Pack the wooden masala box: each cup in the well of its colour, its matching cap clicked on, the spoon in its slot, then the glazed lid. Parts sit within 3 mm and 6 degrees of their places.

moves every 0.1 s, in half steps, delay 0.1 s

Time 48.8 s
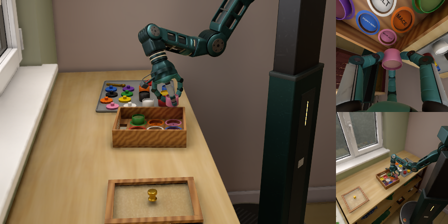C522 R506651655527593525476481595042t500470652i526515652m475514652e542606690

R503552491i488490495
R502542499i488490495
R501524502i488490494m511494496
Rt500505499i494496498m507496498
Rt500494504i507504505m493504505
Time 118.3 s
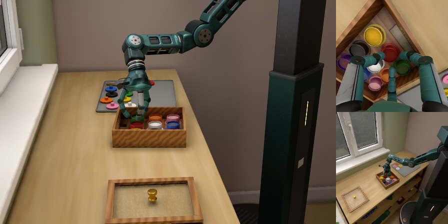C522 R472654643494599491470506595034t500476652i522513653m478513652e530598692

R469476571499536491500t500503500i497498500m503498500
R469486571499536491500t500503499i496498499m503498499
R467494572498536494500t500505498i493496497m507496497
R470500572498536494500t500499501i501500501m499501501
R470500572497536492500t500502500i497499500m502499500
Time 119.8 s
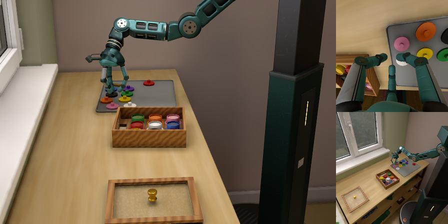C522 R447655699505599485564509577026t500479652i518510652m481511652e521592718

R493540515502508499500
R500524503
hold
hold
hold
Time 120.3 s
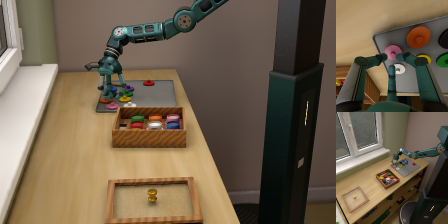C522 R446662702505599485568507573026t500479652i518510652m481511652e519589719

hold
R500498500
Re507518500
Re509532499
Re509540499
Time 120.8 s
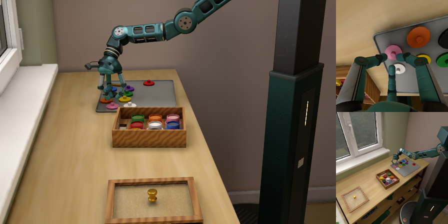C522 R446662702505599485568507573026t500479652i518510652m481511652e520593719

Re507540500
Re507544500
Re504544499
Re503542500
Re500540500
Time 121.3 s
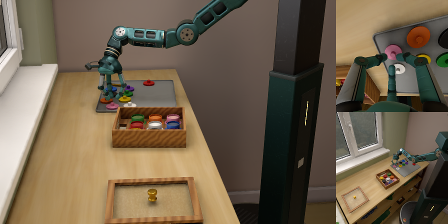C522 R446662702505599485568508573026t500479652i518510652m481511652e521604719

Re500536500
R500500500e500530500
Re498524501
hold
Re500510500
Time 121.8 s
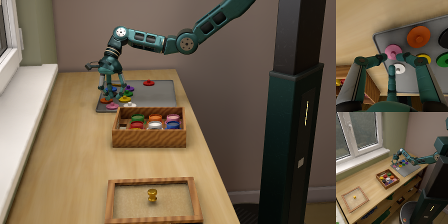C522 R446662702505599485568507573026t500479652i518510652m481511652e521612719

hold
hold
hold
hold
R500514500
R499526498
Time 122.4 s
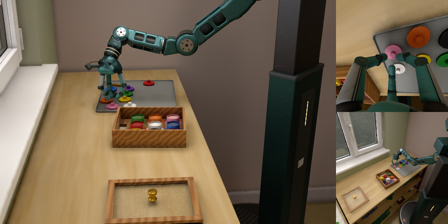C522 R446662702505599485568507573026t500479652i518510652m481511652e521612719

R499532498
R499528498
R500518500
hold
hold
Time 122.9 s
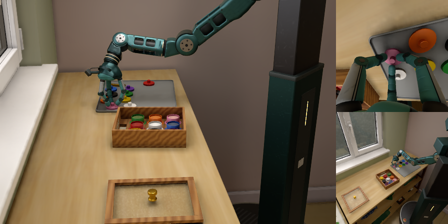C522 R446668701505599485568507573025t500479652i517510652m481511652e521612719

Rt500503500i499499500m502499500
Rt500505500i497498500m504498500
Rt500505500i497498501
Rt500505500i497498501m504498500
Rt500505500i497498501m504498500
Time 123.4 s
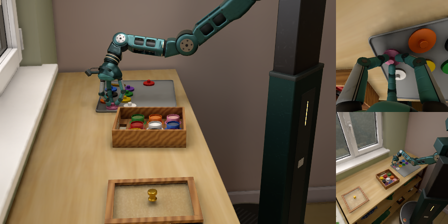C522 R446669702505599485568507573016t500484653i514508652m485509652e521613719

Rt500503500i496498500m504498500
Rt500499500i496498500m499500500
Ri496498500
Rt500502499i499500500m502499499
Rt500511495i491495494m513493494
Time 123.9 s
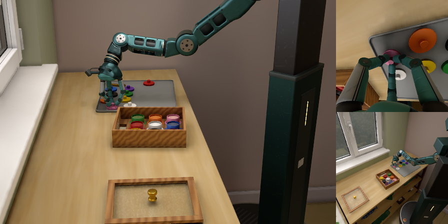C522 R446669701505599485568507573013t500484653i509505652m485509653e521613719

Rt500518491i482490487m522487487
Rt500522487i476486481m527484481
R500496500t500521488
R500484500i478487483
R502468499t500518490i481489486m524486484
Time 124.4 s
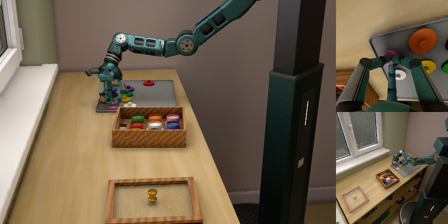C522 R446668701505599485568507573008t500487652i507504650m487508652e521613718

R510450493500498500500t500514493i486492491m520489488
R519438485500494500500
R534438472500490500500t500516492i484491489m521488487
R549444461500486500500t500518490i482490487m524487484
R565458450499480498500t500520489i479488485m526485482
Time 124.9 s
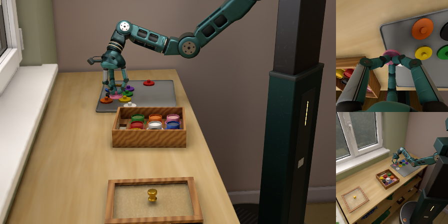C522 R453653696505599486563508577008t500487652i507504651m487508652e524616716

R575468440499478498500t500521488i478488484m527485481
R581482434499476498500m527485481
R582490433499476498500i479488484m527485481
R582496433499474498500
R582500433500474500500
